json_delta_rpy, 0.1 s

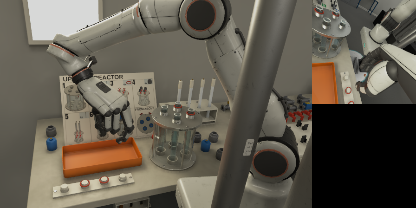R 313 381 197, 1 -2 -100, -48 -87 1, 44, tips 21 33 177, 34 99 178, 9 99 178, -14 57 93, -30 56 84. Base. Camera -405 374 642, 89 -16 -42, -15 -99 7

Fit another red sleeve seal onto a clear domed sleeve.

{"arm": {"position": {"x": -3.9, "y": 6.4, "z": -21.2}, "rotation": {"roll": -0.4, "pitch": 0.2, "yaw": 0.6}}}
